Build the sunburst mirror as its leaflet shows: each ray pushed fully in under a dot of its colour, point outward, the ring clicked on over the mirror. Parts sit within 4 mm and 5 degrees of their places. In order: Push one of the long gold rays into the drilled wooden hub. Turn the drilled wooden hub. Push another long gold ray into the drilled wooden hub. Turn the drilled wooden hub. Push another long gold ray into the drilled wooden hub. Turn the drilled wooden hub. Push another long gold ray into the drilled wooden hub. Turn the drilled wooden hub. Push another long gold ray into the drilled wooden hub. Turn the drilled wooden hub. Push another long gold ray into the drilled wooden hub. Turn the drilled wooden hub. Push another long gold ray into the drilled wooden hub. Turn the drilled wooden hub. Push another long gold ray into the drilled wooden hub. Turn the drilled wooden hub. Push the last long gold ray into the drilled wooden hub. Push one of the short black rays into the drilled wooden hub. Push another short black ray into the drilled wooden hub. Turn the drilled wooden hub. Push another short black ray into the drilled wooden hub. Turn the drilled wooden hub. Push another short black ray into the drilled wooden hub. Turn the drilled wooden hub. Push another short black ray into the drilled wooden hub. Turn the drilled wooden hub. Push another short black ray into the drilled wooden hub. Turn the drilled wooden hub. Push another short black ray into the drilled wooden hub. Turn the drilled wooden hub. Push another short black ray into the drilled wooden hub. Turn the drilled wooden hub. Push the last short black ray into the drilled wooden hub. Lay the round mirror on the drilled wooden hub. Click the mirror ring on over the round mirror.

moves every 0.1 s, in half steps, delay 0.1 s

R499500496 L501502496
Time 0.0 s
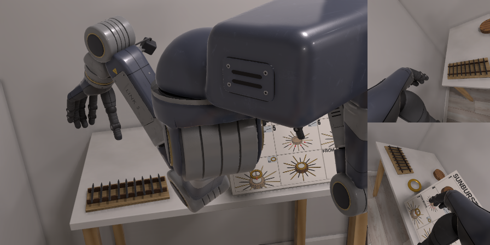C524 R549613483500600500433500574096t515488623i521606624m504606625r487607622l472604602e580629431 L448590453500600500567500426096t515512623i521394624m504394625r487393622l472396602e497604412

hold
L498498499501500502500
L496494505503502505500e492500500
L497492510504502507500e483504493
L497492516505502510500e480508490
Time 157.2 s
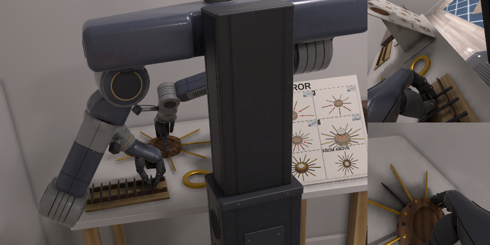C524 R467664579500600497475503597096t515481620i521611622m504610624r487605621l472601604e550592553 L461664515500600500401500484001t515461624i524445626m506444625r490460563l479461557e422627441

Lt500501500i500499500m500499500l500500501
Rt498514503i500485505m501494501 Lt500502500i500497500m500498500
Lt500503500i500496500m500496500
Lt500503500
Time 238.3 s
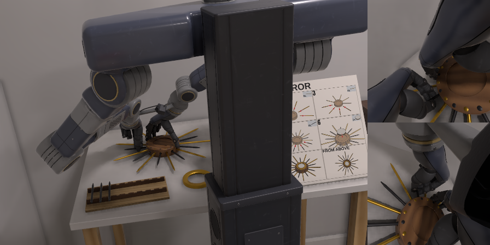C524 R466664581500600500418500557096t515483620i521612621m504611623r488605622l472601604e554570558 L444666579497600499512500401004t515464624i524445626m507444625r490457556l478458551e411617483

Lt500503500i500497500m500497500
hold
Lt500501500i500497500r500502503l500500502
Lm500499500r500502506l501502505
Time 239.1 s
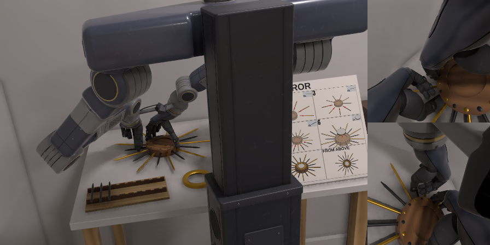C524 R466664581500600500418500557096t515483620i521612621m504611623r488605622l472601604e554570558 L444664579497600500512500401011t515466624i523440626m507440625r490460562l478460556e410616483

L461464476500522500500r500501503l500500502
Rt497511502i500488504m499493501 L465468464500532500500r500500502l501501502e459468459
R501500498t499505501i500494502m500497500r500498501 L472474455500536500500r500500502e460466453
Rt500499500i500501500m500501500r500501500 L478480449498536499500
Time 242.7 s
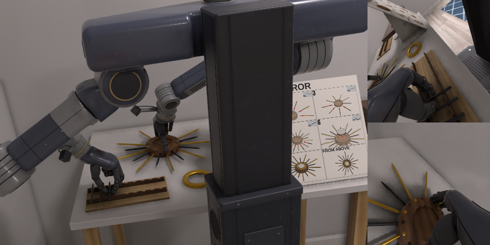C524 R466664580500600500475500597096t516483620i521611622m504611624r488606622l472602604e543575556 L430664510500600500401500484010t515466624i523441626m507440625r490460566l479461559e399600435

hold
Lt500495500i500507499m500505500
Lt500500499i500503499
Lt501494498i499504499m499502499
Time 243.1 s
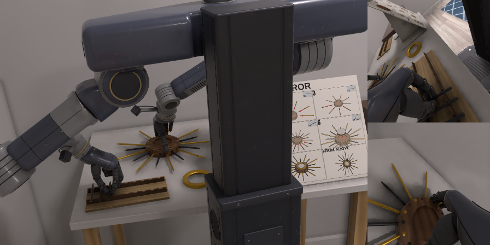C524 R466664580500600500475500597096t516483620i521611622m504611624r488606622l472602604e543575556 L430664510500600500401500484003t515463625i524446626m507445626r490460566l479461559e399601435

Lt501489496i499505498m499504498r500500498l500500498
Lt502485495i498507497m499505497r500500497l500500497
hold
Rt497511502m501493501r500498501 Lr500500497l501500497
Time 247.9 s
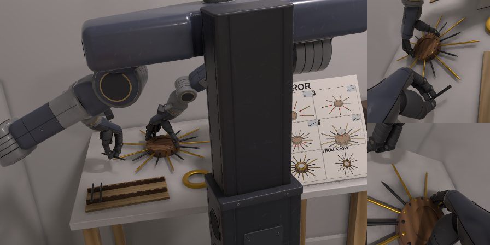C524 R466664581500600500418500557096t515483620i521612622m504611623r488606622l472602604e553569558 L428656551492599486448484416001t515461624i523445625m506445625r490457556l478458551e393597465

L499502552495464504500e503492557
L499502552495466504500
L500502553495466504500
L503504552495464502500
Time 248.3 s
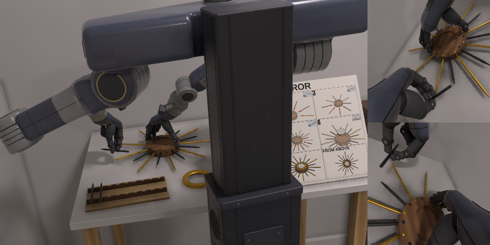C524 R466664581500600500418500557096t515483620i522612622m504611623r488606622l472602604e553569558 L427656564494598479476478406001t515461624i523445625m506445625r490457556l478458551e394596478

L507508552495464502500
L512512548495466502500
L520518543495468502500e524498559
L528522536496470500500
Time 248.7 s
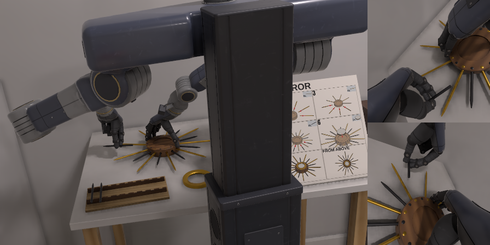C524 R466664581500600500417500557096t515483620i522612622m504611623r488606622l472602604e553569558 L429659573500597474498474403001t515461624i523445625m506445625r490457556l478458551e399596490

L530522524497482501500
L528520511
R502500497 L517512503
hold
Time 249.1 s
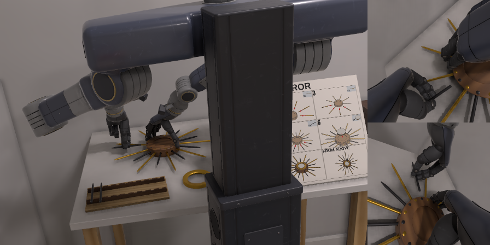C524 R466664581500600500417500556096t515483620i522612622m504611623r488606622l472602604e553569558 L434664578503596472509472405001t515461624i523445625m506445625r490457556l478458551e402597496

Rt498509502i499488504r500496501 Lt500489496m500505498
hold
L501500498504500500500
L504502497513502501500
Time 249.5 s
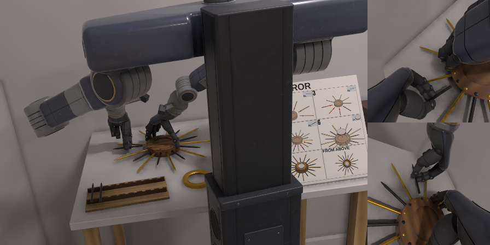C524 R466664581500600500417500556096t515483620i521611622m504611623r487605622l472602604e553569558 L434664578502596472509472404001t515461624i523445625m506445625r490457556l478458551e402598495

L507506495522502501500
L507506492526502503500
L508506493527502501500
L507504495525502500500e497520464
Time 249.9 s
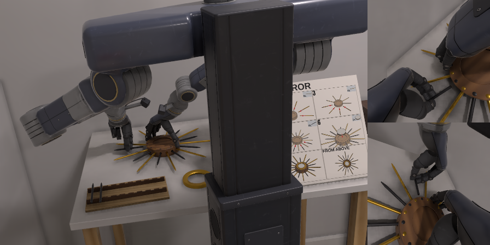C524 R466664581500600500417500556096t515483620i521611622m504611623r487605622l472602604e553569558 L435665578501599488507488401001t515461624i523445625m506445625r490457556l478458551e401603486

L508502498520502502500e501516473
L510500499511502501500
L513500498
L514500499
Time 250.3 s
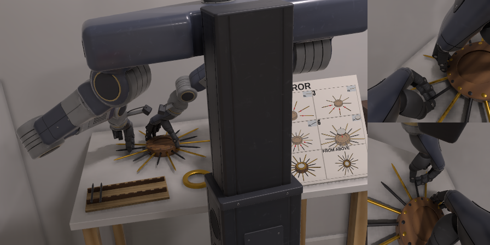C524 R466664581500600500417500556096t515483620i521611622m504611623r487605622l472602604e553569558 L437666578501600500506500400001t515461624i523445625m506445625r490457556l478458551e401606482

L513498501
L513498501
L513498501
L514498499
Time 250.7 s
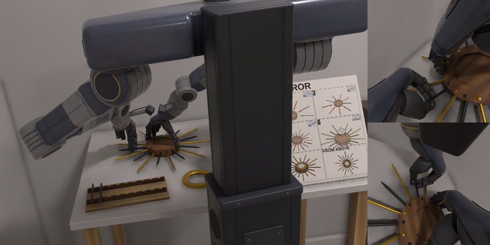C524 R466664581500600500417500556096t515483620i521611622m504611623r487605622l472602604e553569558 L440666578501600500506500400001t515461624i523445625m506445625r490457556l478458551e402607484

L514498499
L513498498
L512498500
L512498500
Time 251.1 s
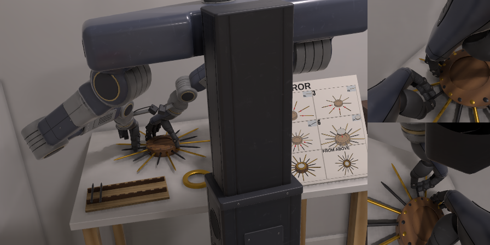C524 R466664581500600500417500556096t515483620i521611622m504611623r487605622l472602604e553569558 L442666579501600500506500400001t515461624i523445625m506445625r490457556l478458551e403607485

L513500501
L514500499
hold
hold
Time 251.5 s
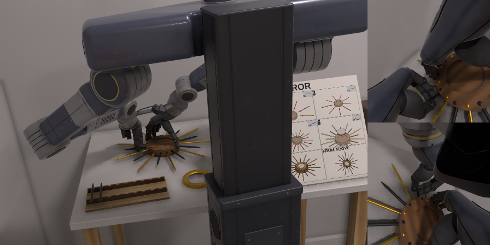C524 R466664581500600500417500556096t515483620i521611622m504611623r487605622l472602604e553569558 L445666579500600500506500400001t515461624i523445625m506445625r490457556l478458551e404608485

L503498499t502490497m499506497
Rt499509502m499492502
hold
hold
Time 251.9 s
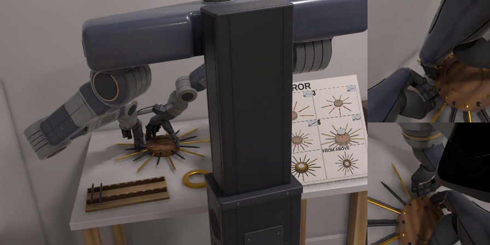C524 R466664581500600500417500556096t515483620i521611622m503611624r487605623l472602604e553569558 L445666579500600500506500400002t515462624i523445625m506445625r490457556l478458551e404608485

hold
L504498497
hold
hold
Lt501491497i499504498m500504498
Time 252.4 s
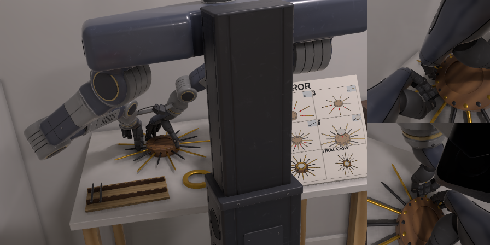C524 R466664581500600500417500556096t515483620i521611622m503611624r487605623l472602604e553569558 L445666579500600500506500400001t515462624i523445625m506445625r490457556l478458551e404608485

Lt500497499i500502499m500502499
Lt500501500i500499500m500499500
Lt500502500i500498500m500498500
L503498499t500502500i500497500m500497500
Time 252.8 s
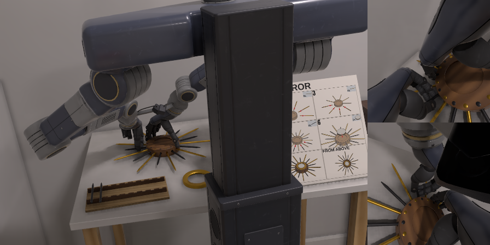C524 R466664581500600500417500556096t515483620i521611622m503611624r487605623l472602604e553569558 L445666579501600500506500400005t514463624i523444625m506444625r490457556l478458551e404608485

hold
L501496498
Rt498508502m500493501 L501492498t501501500m500499500r500501502l500500503
L498484499i500499500r500502506l500501504
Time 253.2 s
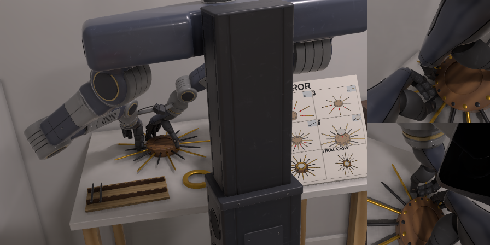C524 R466664581500600500417500556096t515483620i521611622m503611624r487605623l472602604e553569558 L445665579501600500506500400008t515465624i524441625m506442625r490457557l478458552e404608486

L482472492500506500500m501499500r500502504l501503506e481476494
L466464483500516500500t500501500r500502506l501502503
L461464471500524500500r500501505
Rt498507502i500491503m500495501r501497500 L464468462500532500500r500501505l500500502
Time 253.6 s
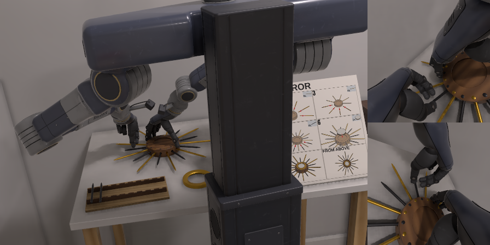C524 R466664581500600500417500556096t515482620i521611622m504611624r487605623l472602604e553569558 L439659575500600500495500400010t515466624i523441625m507441625r490460563l478460556e398601481

R504500497t499503500i500497501m500498500r500499500 L471476454500536500500r500500502
R504498497t500499500i500501500m500501500r500501500 L476482448500536500500r500500501
R504494497500504500500t500498499i500502499m500502499r500502499l500502499 L484488443500536500500l501500501
R504488497500512500500t500497498i500503498m500503498r500503498l500504498 L488494439500536500500e482472454
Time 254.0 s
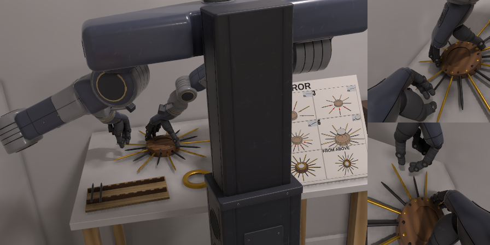C524 R466663581500600500418500557096t515480620i521614621m504612623r487607622l472602603e553569558 L433655565500600500469500405010t515466624i523441625m507441625r490460566l478460558e392594469

R504488497500526500500t499496497i500504497m500504497r500504498l500505497 L490496440500536500500e488478456
R502494497500542500500t501493495i500506494m500508493r500509495l501509494 L490496440499536502500l500501501
R501498498502548501500t500495497i500510492m500507495r501509494e477516496 L493498439497538501500
R501498498502548501500t499497498i500507494r500508494 L493500439498538499500
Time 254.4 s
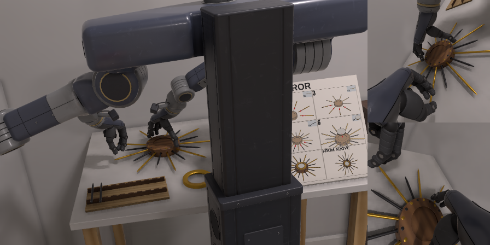C524 R466662581500600500440500580096t515474615i521619616m504620617r488616616l473611598e551571558 L430654550500600500441500419010t515466624i523441625m507441625r490460566l479461559e390591458

R501498498500550500500t500499499i500504497m500501499r500506496l500505496e472512493 L491498438500536500500
R501500498500548500500l499505496 L493498439500536500500
R503504499500538500500i500499501l499505496 L493498439500536500500
R503510499500526500500r500501499l499503497 L493498439500536500500e505496471
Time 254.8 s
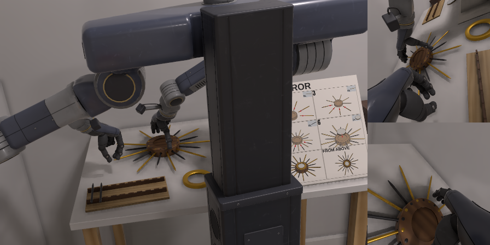C524 R466663580500600500469500595096t515474615i521621615m504620616r487620613l472616593e545574557 L428654536500600501422501438010t515466624i523441625m507441625r490460566l479461559e391592448

R503508499500514500500 L493498439499536502500
R503504499t500502502i500495503m500497502r500496503l500496503 L491500438497536501500
R501502498500502500500t500511507i500487508m500489508r500489508l500490508 L491500438497536501500
R501500498500502500500t500512507i500487508m500489508r500488507l500489508 L491498438500536500500
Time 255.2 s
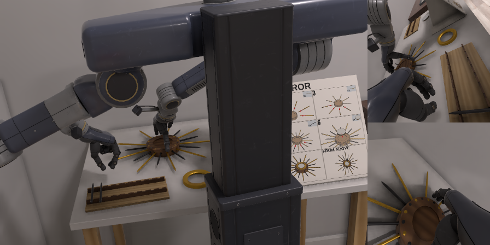C524 R466664581500600500473500596096t515479619i521614620m504615621r487614618l472608600e544575556 L426654523500600500408500461010t515466624i523441625m507441625r490460566l479461559e392591442

R502500497500502500500i500487507m500488507r500487506l500491506 L493500439500536500500e502488480
R504500497500502500500t500502501i500497501r500488502 L493502439497536501500e500484484
Rt500506501i500488504r500491501l500496502 L493506446497526501500e504490481
Rt500514503i500486505m500494501r500496501 L495510456500512500500e508498477
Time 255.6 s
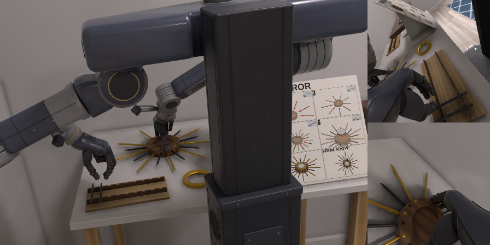C524 R466663581499600500474499597096t515479619i521610623m504608625r487603621l472601604e543575556 L424655512500600500402500482010t515466624i523441625m507441625r490460566l479461559e393588436

Rt500522505i500486505m500494501 L498506474500504500500
Rt499519505r501498501 L500500491
Ri500485505r501498501 L501500498
Rm500492501
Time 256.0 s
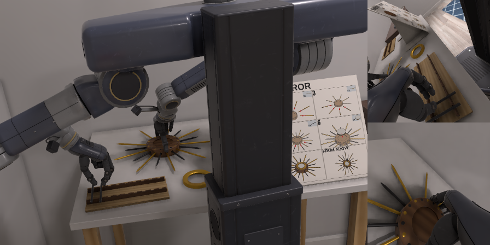C524 R466663581499600500474499597096t516481620i521610623m504609625r487604622l472599605e543575556 L424656509500600500401500483010t515466624i523441625m507441625r490460566l479461559e394588434

hold
hold
L501514503500502500500
L501530507
L502532505
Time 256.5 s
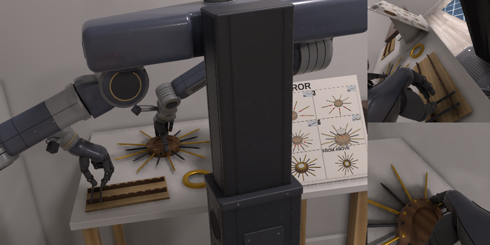C524 R466663581499600500474500597096t516481620i521610623m504609625r487604622l472599605e543575556 L424658509500600500401500484010t515466624i523441625m507441625r490460566l479461559e394590435

L502526501
Rt499518504m501494501r500498500 L501516498
L503510499
hold
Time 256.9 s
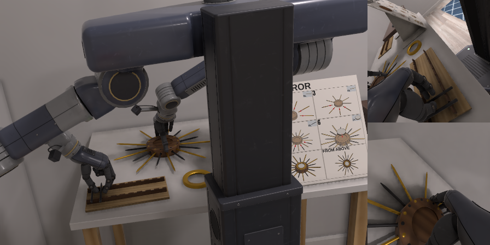C524 R466663581499600500474500597096t516481620i521610623m504609625r487604622l472599605e543575556 L424663510500600500401500484010t515466624i523441625m507441625r490460566l479461559e395593436

hold
Rr501497501 Lt500497500i500503500m500503500
L501500498t500496500i500504500m500504500
Lt500496500
